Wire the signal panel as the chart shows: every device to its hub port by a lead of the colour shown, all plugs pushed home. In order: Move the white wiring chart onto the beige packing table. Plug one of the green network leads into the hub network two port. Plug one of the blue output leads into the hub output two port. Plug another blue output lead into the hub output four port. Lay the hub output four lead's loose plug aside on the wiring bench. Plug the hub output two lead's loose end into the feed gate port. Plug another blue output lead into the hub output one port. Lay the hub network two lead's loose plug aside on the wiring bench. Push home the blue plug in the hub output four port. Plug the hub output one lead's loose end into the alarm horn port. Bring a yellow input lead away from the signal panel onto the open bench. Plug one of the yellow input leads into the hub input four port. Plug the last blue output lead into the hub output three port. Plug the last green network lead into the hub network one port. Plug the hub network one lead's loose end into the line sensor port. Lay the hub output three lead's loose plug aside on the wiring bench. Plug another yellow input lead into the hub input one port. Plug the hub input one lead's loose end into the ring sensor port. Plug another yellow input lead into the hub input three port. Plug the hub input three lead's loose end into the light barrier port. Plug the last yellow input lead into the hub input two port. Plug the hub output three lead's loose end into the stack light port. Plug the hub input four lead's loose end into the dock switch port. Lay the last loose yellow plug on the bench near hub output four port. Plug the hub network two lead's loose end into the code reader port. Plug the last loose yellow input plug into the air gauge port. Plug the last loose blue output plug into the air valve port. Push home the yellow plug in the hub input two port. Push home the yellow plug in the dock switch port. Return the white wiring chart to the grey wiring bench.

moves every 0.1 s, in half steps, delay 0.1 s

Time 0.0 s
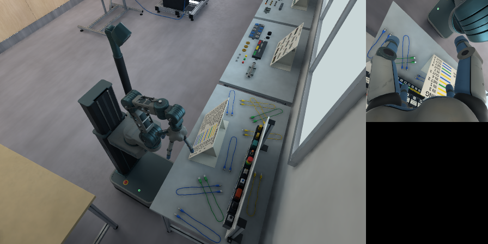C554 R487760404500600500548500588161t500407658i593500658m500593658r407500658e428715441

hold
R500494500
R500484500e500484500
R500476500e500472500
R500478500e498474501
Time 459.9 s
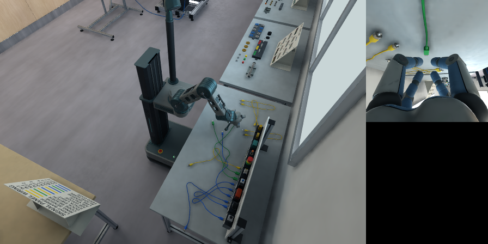C554 R596829499541577549480455587034t500474658i526500658m500527658r473500658e528724475

R500500500
hold
hold
R500498500
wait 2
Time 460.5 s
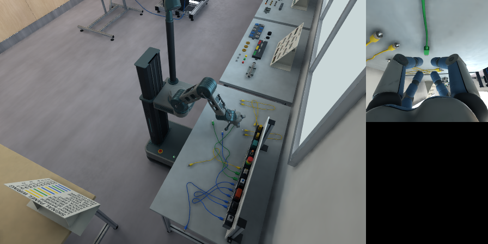C554 R596829499541577549480455587034t500474658i526500658m500527658r473500658e528724475

hold
R504514502511502492500
R505530504521504484500
R503536499526504479500
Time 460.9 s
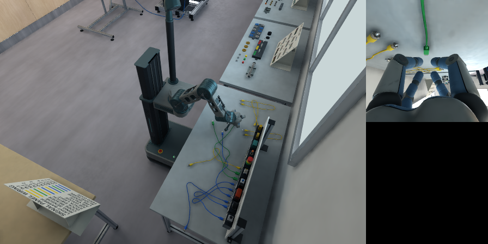C554 R596831500544573553479451585034t500474658i526500658m500527658r473500658e529726474

R501532498524504478500
R500530500516502485500
R500528500507502495500
R499518502
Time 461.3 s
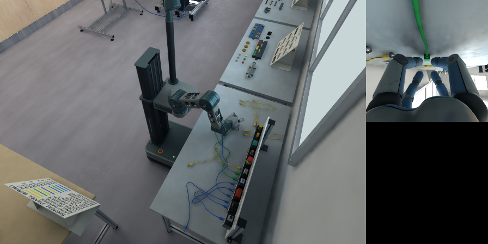C554 R597837500553559561474443578034t500474658i526500658m500527658r473500658e533739463

R499510502t500506500i494500500m500494500r506500500
R498506499
R499506497t500506500i494500500m500494500r506500500
R499504497t500501499i500500499m500494499r506500499
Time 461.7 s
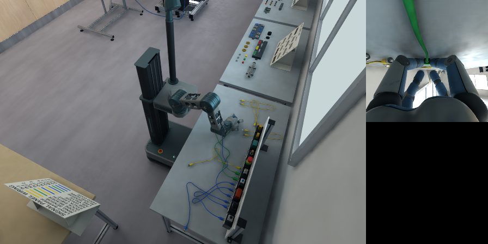C554 R597840500553559561474443578025t500478658i522500658m500522658r478500658e534741462

R499504497t500504498i495500498m500496498r505500498
Rt500507497i490500496m500492496r508500496
R498504499t500509496i487500494m500491494r510500494
hold
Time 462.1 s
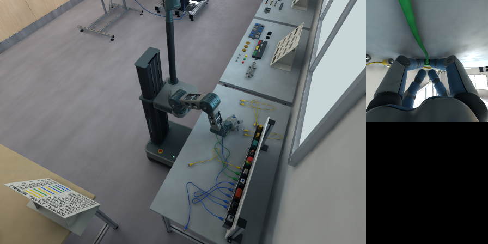C554 R597840499554559561474443578017t500480657i521500657m500515655r485500655e534742462

Rr504500497
Rm500498499r502500499
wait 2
R500496500
R498488499
R497472496
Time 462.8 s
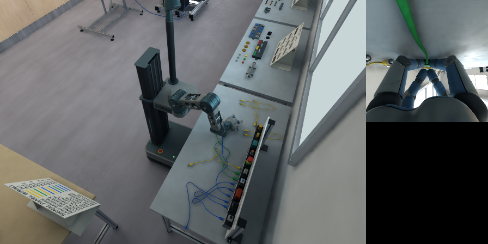C554 R597840499554559561475443578013t500480657i520500657m500512653r489500653e534741462

R495458491500502500500
R490442475500510500500
R481432457500520500500
R471432437501526498500
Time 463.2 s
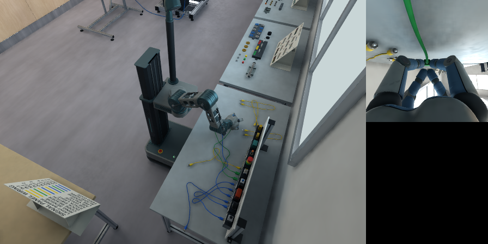C554 R595831497555559559477443579013t500480657i520500657m500512653r489500653e528734463

R463440424501528498500
R460450414502528501500
R459458411502528501500
R460466407500526500500
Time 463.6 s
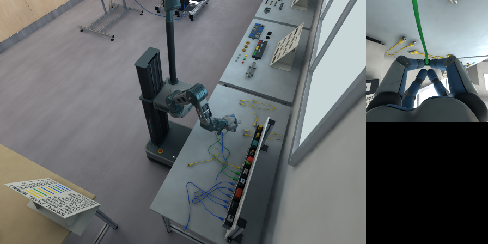C554 R588818481567559546494443582013t500480657i520500657m500512653r489500653e512724464

R459470407500526500500
R458474404500526500500
R458476404500526500500
R459480402500526500500
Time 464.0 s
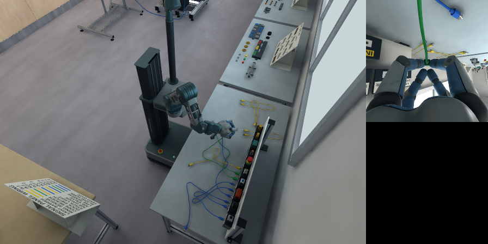C554 R579811460574559532510442581013t500480657i520500657m500512653r489500653e498721463

R460482403500526500500
R460484403500526500500
R460484403500526500500
R459486400500526500500
